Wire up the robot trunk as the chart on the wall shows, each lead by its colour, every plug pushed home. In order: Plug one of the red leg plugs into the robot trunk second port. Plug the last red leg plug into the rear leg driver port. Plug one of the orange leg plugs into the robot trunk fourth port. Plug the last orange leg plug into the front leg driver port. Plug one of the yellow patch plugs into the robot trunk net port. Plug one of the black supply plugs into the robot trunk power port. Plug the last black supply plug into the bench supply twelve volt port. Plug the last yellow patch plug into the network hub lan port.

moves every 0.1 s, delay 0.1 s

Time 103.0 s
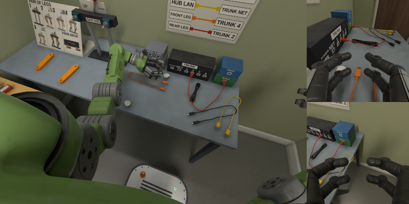C558 R639596318497565576600500504031t519476631i518524630m482523630r482476630e584598240 L513638389591536480478500402026t518521647i518479646m482479646r482521647e459606325

R499499499
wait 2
L505509498t500501500i500499500r500501500
L510519498
L514527497
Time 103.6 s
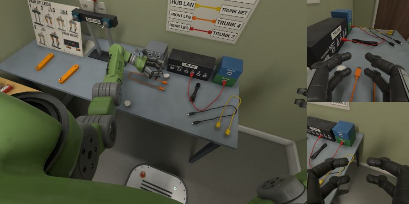C558 R639596318497565576600500504031t519476631i518524630m482523630r482476630e584598241 L513639389591536480478500402027t518522647i518479646m482479646r482521647e459606325

L514529497501500499500
L510526496
L506518497501499500500
L502509497
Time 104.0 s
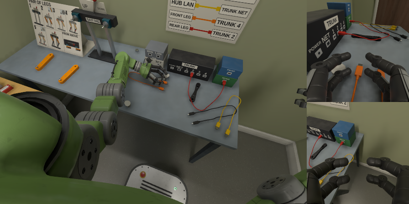C558 R638596318497565576600500504031t519476631i518524630m482523630r482476630e584598240 L519651388591535479478500403028t518522647i518478646m482479646r482522647e461609326

L500503498
hold
hold
L500499499t500497500i500502500m500503500r500497500
Lt500495500i500505500m500505500r500495500
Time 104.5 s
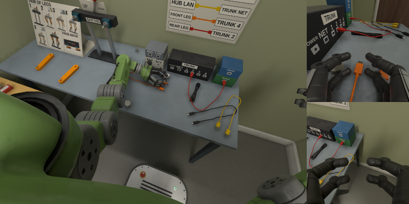C558 R639596318497565576600500504031t519476631i518524630m482523630r482476630e584598240 L519653388591535480479501402028t518522647i518478646m482479646r482522647e461610326

Lt500495500
Lt500495500i500505500m500505500r500495500
Lt500495500i500505500m500505500r500495500
Lt500495500i500505500m500505500r500495500
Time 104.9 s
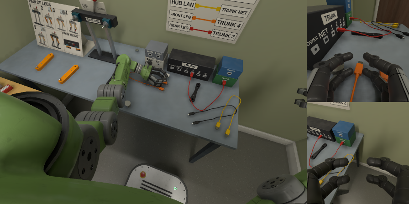C558 R639596318497565576600500504031t519476631i518524630m482523630r482476630e584598240 L519653388591535480479501402018t518517647i518483646m482483647r482517647e461610326

Lt500495500i500505500m500500499r500499500
Lt500495500i500505500m500500499r500500499
Lt500495500i500505500r500500499
Lt500495500i500505500
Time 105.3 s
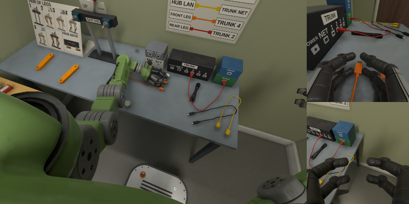C558 R639596318497565576600500504031t519476631i518524631m482523630r482476630e584598240 L519653388591535480479501402006t518510647i518488647m482484646r482516647e461610326

Lt500495500i500505500m500499500
Lt500499500i500501500m500501500r500499500
Lt500493496i500511495m500512496r500488496
Lt500483490i500525485m500526488r500473488
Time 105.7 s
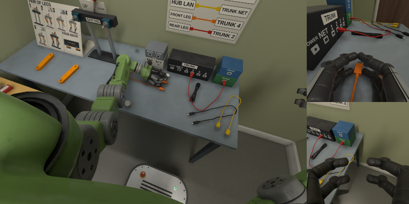C558 R639596318497565576600500504031t519476631i518524630m482523630r482476630e584598240 L519653388591535480479501402000t518506647i518492647m482484646r482516647e461610326

Lt500474483i500537473m500538477r500461476
Lt500473482i500538471m500539474r500460473
Lt500474482
L500498499
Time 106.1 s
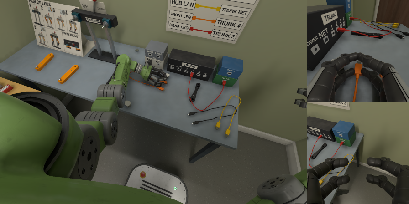C558 R639596318497565576600500504031t519476631i518524630m482523630r482476630e584598240 L519653388591535480479501402000t518504645i518494645m482487645r482513646e461610326

L500491499r500461474
L499483499500499500500
L499474498500496500500
L499468498500491500500
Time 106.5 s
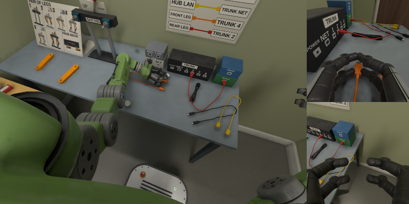C558 R639596318497565576600500504031t519476631i518524630m482523630r482476630e584598240 L519650388591536481479501402000t518503645i518494645m482487645r482513646e461610324

L501462497500486500500
L503459495500482499500
L508458493500481499500
L514460491500480499500
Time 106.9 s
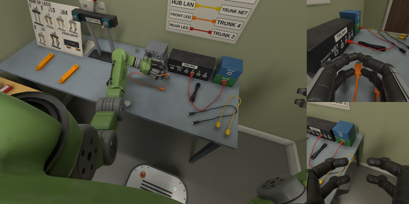C558 R639596318497565576600500504031t519476631i518524630m482523630r482476630e584598240 L520636388593536498497501400000t518503645i518494645m482487645r482513646e461616312

L522464488500480499500
L529471485500481499500
L534480483500481499500
L537487483500480499500
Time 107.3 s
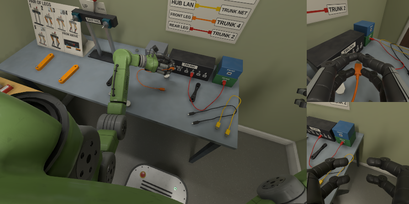C558 R639596318497565576600500504031t519476631i518524630m482523630r482476630e584598241 L528622384590536524525500403000t518503645i518494645m482487645r482513646e465621296

L539493482500480499500
L540497481500480499500
L539500481500480499500
L539500481501480500500e510505478
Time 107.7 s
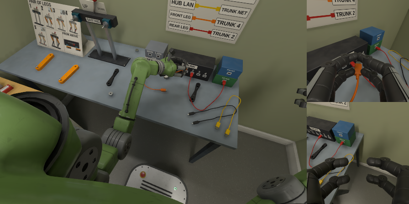C558 R639596318497565576600500504031t519476631i518524630m482523630r482476630e584598241 L544618378580536548551500414000t518503645i518494645m482487645r482513646e469625281

L540502481501480500500e512504485
L540506482500480500500e515502490
L539512483500481500500e518501496
Re501500500 L536519485500481500500e523503499
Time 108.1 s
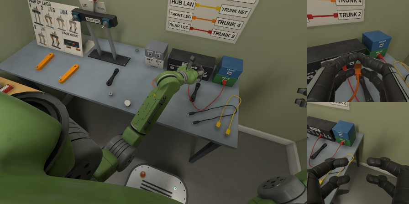C557 R639595318497565576600500504031t519476631i518524630m482523630r482476630e584598241 L560618371564536568573500432000t518503645i518494645m482487645r482513646e474626275

L528528489500480500500
L518534494500480500500
L509537499501483500500
L505536504501487499500
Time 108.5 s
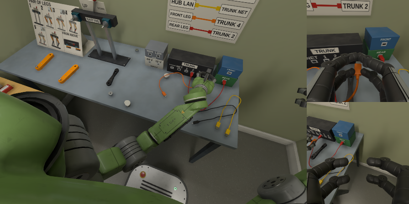C557 R638595318497565576600500504031t519476631i518524630m482523630r482476630e584598241 L571629367543536583589500454000t518503645i518494645m482487645r482513646e483627274

L502532508500492500500
L502524510
L503514511
L503507510
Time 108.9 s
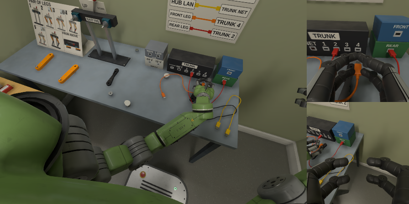C558 R638595318497565576600500504031t519476631i518524630m482523630r482476630e583598241 L573642370532535588594500466000t518503645i518494645m482487645r482513646e487629276

L501501507
hold
hold
hold
